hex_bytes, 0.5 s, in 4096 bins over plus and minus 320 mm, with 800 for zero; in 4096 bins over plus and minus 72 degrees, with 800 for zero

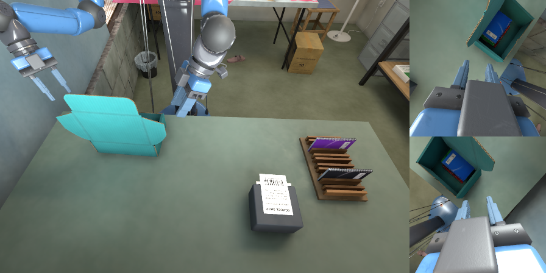R -450 426 491, 36 88 -32, -69 2 -72, 41. L -69 416 423, -46 87 -16, -37 -2 93, 40. Base. Camera 1455, 1 80 60, 100 -1 0

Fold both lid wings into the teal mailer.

9A49478629B28724EA91592B73D8526C7879A5E943800800800
